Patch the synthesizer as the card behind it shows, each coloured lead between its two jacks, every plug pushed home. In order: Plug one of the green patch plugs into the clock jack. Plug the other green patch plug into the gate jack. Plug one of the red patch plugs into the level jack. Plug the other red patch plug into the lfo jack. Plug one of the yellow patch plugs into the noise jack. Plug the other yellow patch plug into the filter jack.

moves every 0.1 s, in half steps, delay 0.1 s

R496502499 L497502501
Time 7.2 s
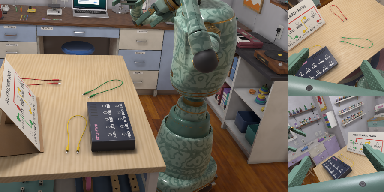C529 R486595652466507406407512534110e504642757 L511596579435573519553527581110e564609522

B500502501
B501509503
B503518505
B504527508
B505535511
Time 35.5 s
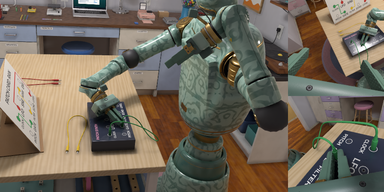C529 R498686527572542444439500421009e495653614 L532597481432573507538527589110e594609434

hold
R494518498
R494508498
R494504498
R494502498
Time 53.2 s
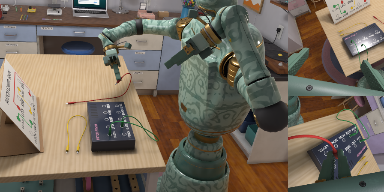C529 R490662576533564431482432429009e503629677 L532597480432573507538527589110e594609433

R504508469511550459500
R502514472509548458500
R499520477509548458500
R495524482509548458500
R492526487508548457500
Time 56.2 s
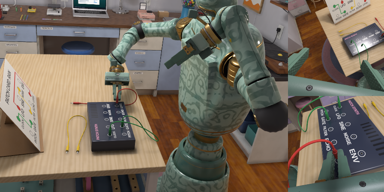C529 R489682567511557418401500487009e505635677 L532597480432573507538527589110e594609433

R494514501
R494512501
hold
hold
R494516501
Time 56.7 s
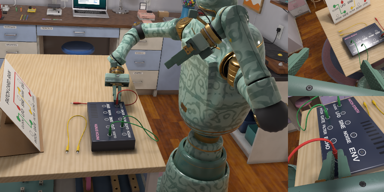C529 R489683567511557418401500487009e505635676 L532597480432573507538527589110e594609433

R494524501
R494530501
R493534503
R495536504
R493536503
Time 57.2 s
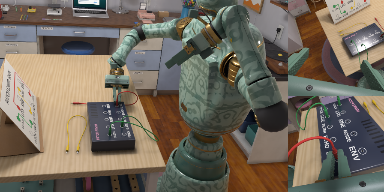C529 R489686567510555417401499487009e505637676 L533597480432573507538527589110e594609433

hold
hold
hold
R494518501
R494508501
R494502501
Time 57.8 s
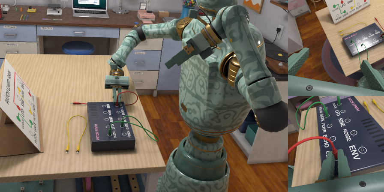C529 R489686567510555417401499487009e505637676 L533597480432573507538527589110e594609433

R494500501
hold
hold
hold
R497504501
hold
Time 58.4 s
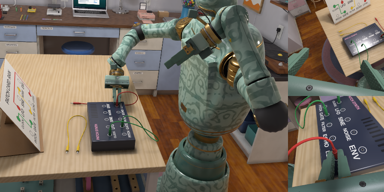C529 R489686567511557419401500487009e505636676 L532597480432573507538527589110e594609433

hold
hold
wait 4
R496504499500500500512
R496502499
R494502501
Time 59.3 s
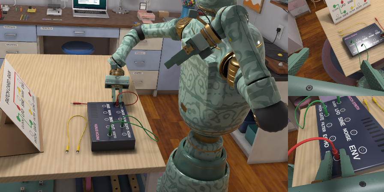C529 R490685567510557419401499487021e505636676 L532597480432573507538527589110e594609433

hold
hold
R496504502
R494500505
R492484519503496502500
R489464531509492508500
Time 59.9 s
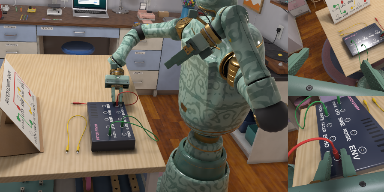C529 R489685568510557419401499487021e505635677 L532597480432573507538527589110e594609433

R481444535515482520500
R470430533523472530500
R460426523530466537500
R454430515532462541500
R442444514532462541500
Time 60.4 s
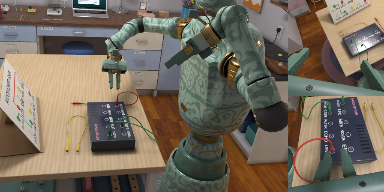C529 R484670575511571431407483468021e503625678 L532597480432573507538527589110e594609433

R430460518532462541500
R420480521532464541500
R418498521532464541500
R420514521532464541500
R422526519534464543500
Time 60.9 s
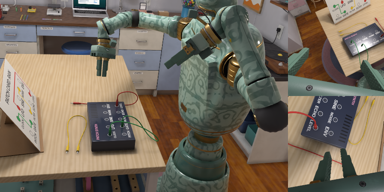C529 R465661581497591459437466430021e494617667 L532597480432573507538527589110e594609433

R428540516534464543500
R433550513532462541500
R446562509532462541500
R456570504531464543500
R468576497531464543500
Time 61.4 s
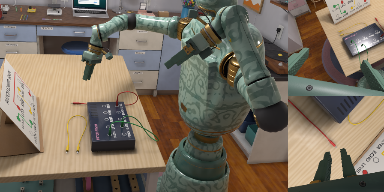C529 R449672585472594482476475406021e490621660 L532597480432573507538527589110e594609433

R475578495531464543500
R480576494527466538500
R485570494523472530500e504526498
R488560497517480521500e504518501
R491548496510488514500
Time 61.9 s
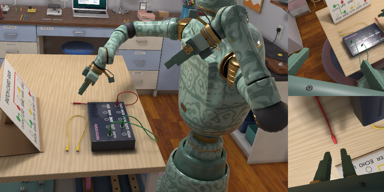C529 R444689584447584492509497400021e490630655 L532597480432573507538527589110e594609433

R494528498504494508500
hold
hold
hold
hold
hold
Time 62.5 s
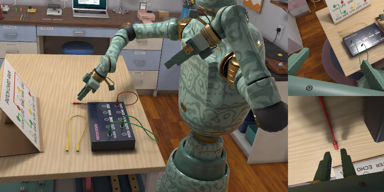C529 R443694584443582493513500401021e490632654 L532597480432573507538527589110e594609433

R497506498
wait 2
R496508499
R496520499501502498500
R495532497501504498500
R491534496
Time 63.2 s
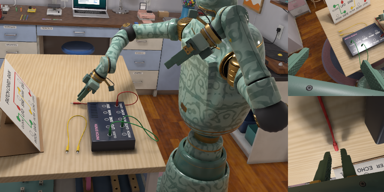C529 R443696584443582494512501401021e490633653 L532597480432573507538527589110e594609433

R484528499500502500500
R481522499
R482516498
hold
hold
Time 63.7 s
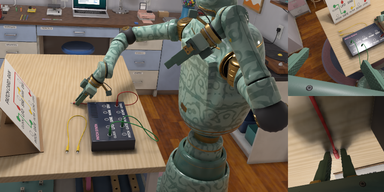C529 R441700584443582494511500401021e490635651 L532597480432573507538527589110e594609433

R494508498500500500480
hold
hold
R494506501
hold
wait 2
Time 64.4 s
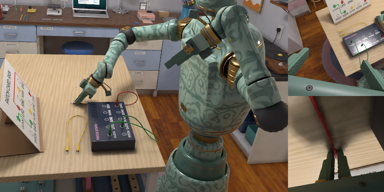C529 R440700583443582494511500401008e490635651 L532597480432573507538527589110e594609433

R497484498498502496500
R500460493495506489500
R512438475487514479500
R528430456483522469500e486448493
R538432441478528461500
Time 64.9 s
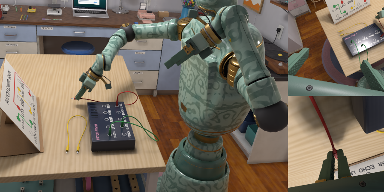C529 R443689579453588492501491400008e488629650 L532597480432573507538527589110e594609433

R542440434474530456500
R546454429474530453500
R547460428474530453500
R547470428473530455500
R547478428473532455500
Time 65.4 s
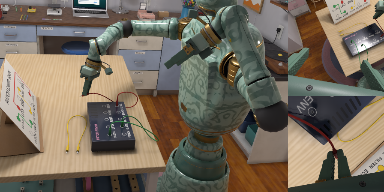C529 R456676562487597479467475409008e485623640 L532597480432573507538527589110e594609434

R548486429473532455500
R547488428473530455500
R546490429473530455500
R545492431474530456500
R543494433474532456500
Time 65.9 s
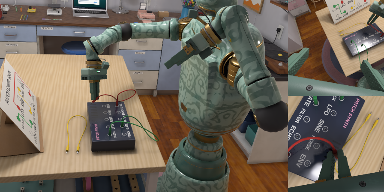C529 R469672544515588456434476429009e484627634 L532597480432573507538527589110e594609434

R543494433473532455500
R543498433473532455500
R544502436473530458500
R539514442475526461500
R529528454481522468500
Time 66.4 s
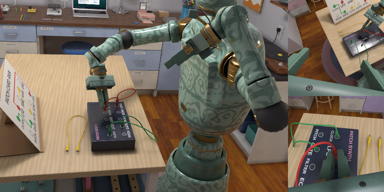C529 R480671528529568433413491452009e486635632 L532597480432573507538527589110e594609434

R512538475486516478500
R500538490492510487500
R494526498
hold
R496506499
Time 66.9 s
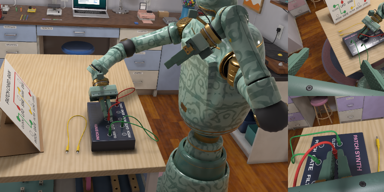C529 R483678524531557424408500462009e490645631 L532597480432573507538527589110e594609434

hold
R496506499
R494516498
R494526498
R497524498
R497518498
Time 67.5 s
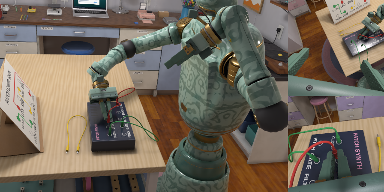C529 R483681524531557424408500462009e491647631 L532597480432573507538527589110e594609434

R496516499
R494516498
R494514498
R494514498
hold
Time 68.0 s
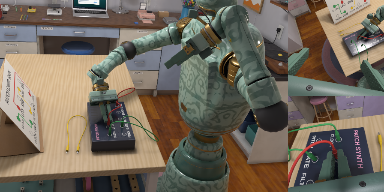C529 R484683524531557424408500462009e492648631 L532597480432573507538527589110e594609434

R496510499
hold
hold
R496514499
R494520501
R494526501
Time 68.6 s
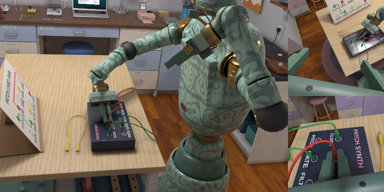C529 R484684524531557424408500462009e492649631 L532597480432573507538527589110e594609434

R494530501
R496532499
R496528499
R494526501504500501500
hold
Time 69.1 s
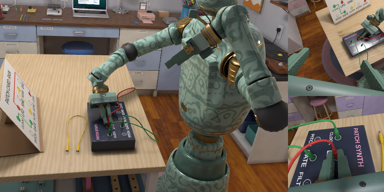C529 R484686524532555423407500462009e493650631 L532597480432573507538527589110e594609434

hold
hold
R494516501
R494508501
R494504501
R496502499
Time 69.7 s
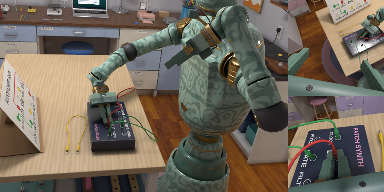C529 R484686524531557424408500462009e492650631 L532597480432573507538527589110e594609433

hold
hold
R494502501500500500512
hold
R494504501
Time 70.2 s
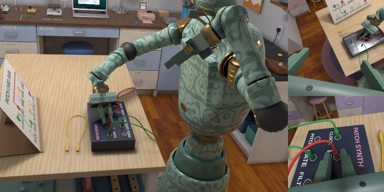C529 R483685524531557424407500462021e492649631 L532597480432573507538527589110e594609433

hold
hold
hold
R491496506
R488480518
R483456529
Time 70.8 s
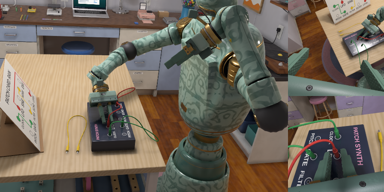C529 R483683526531557424407500462021e492648633 L532597480432573507538527589110e594609434

R480434533
R480418530
R484412523
R488410518
R488408514
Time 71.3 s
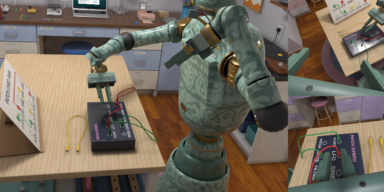C529 R480664533531557424407500462021e489639639 L532597480432573507538527589110e594609434

R488408514
R488408514
R489418512
R492438509
R492464504
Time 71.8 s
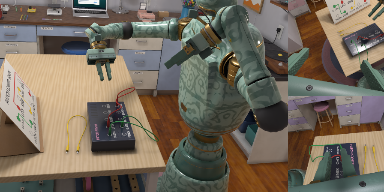C529 R478641537531558424407500462021e486626642 L532597480432573507538527589110e594609434

hold
hold
R497504498
hold
B500503501
B501512504
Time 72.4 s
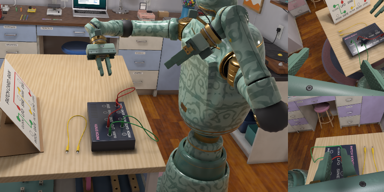C529 R478638537531558424407500462021e485624642 L532597480432573507538527589110e594609433

B502525508
B503537512
B504546515
B505551517
B505552517
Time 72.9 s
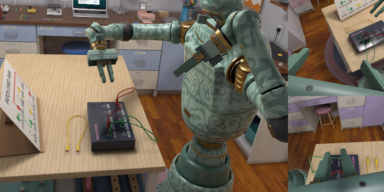C529 R483638516534558426409500458021e487624619 L540597461432573504534527590110e605609414

R496498509498500499500 B505549516
B504541513
B502530510
B501518506
L491498503
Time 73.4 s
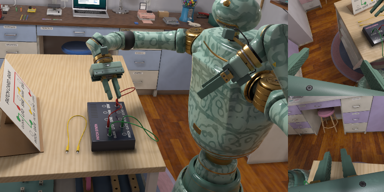C529 R491638490538557427411500454021e490624599 L550598437432573501530527592110e612607396

hold
L489494512
hold
R498504496
hold
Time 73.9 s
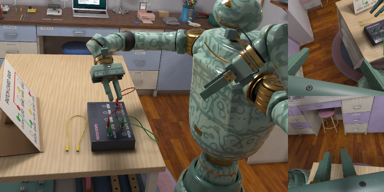C529 R491638489538557427411500454021e490624598 L550597437432573501530527592110e612607396

L492498504
hold
hold
hold
R479520510499496504500
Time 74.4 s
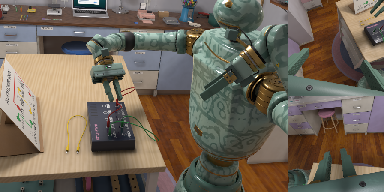C529 R491638489538557427411500454021e490624598 L550597437432573501530527592110e612607396

R462536517498490511500
R450546519493476522500
R447546517489466534500
R450544517489458541500
R454542515490456544500
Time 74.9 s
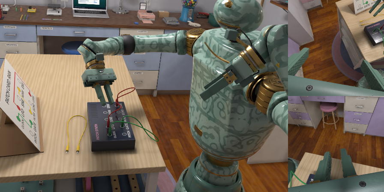C529 R482646492540560431423481439021e490628595 L550597437432573501530527592110e612607396

R457538514488456545500
R455538513487456544500
R457538514487454544500
R457538514488454545500
R457538514488456545500
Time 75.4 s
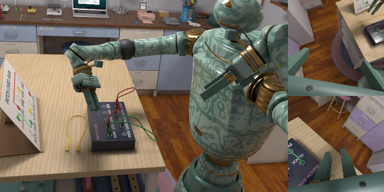C529 R471655496541570441467451419021e490631587 L550597437432573501530527592110e612607396

R457536514487456544500
R457538514487454544500
R458536512487454547500
R459538513487456547500
R459536513488456545500
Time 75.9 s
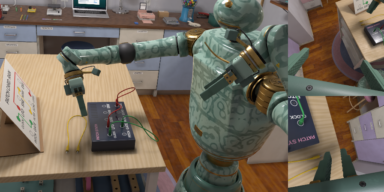C529 R462663499534578447518439423021e490632582 L550597437432573501530527592110e612607396

R461538515487456544500
R460538512487454544500
R462540513487454544500
R463538511488456545500
R466544511487456547500
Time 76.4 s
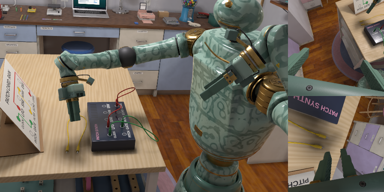C529 R452673503521583449572451451021e492637581 L550597437432573501530527592110e612607396

R469546506486454546500
R476552503487454544500
R481552496487456544500
R490554490489460541500
R496552488491466535500
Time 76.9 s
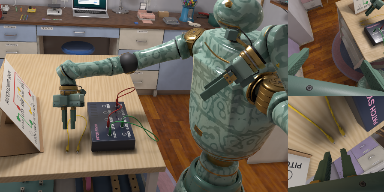C529 R447685503509583445598483490021e496646582 L550597437432573501530527592110e612607396

R499548487493476524500
R498540489496484517500
R497526493
hold
R496506499500500500500
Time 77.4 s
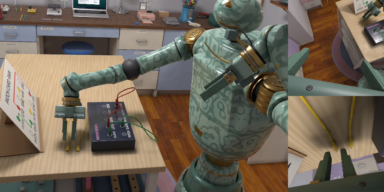C529 R447693501504582443600500507021e498650581 L550597437432573501530527592110e612607396

hold
hold
R493518495498498499500
R493532493498496499500
R493534488
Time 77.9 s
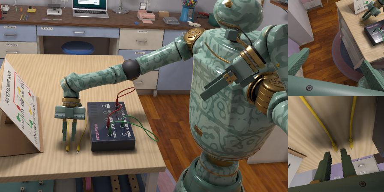C529 R447694500504582443600500507021e498651580 L550597437432573501530527592110e612607396

R495528487
R496522485
R496518488
hold
R495508497502500501480
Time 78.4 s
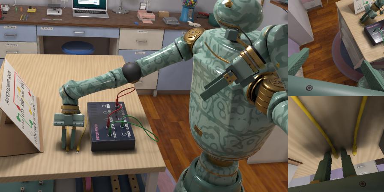C529 R447700497505581442600500508021e499651575 L550597437432573501530527592110e612607396

hold
hold
hold
hold
hold
R493484500502496501500
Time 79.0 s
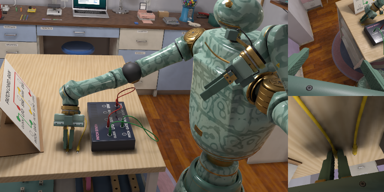C529 R447700497504582443600500508009e499651575 L550597437432573501530527592110e612607396

R493456503507488505500
R495430514517476511500
R501420527525464517500
R505416535531456521500
R507418539534452525500
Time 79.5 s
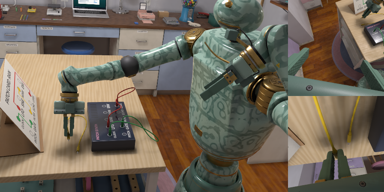C529 R448682501506591458594509532009e494642577 L550597437432573501530527592110e612607396

R513424545534454528500
R518430551534454528500
R523440562535456531500
R529452568537458535500
R535468577537462538500
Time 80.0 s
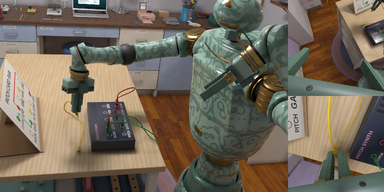C529 R454665515489599488570517570009e490632586 L550597437432573501530527592110e612607396

R540478583537466538500
R546488589538470540500
R549492591537472542500
R553500597537478545500
R554508598539484546500e499432538
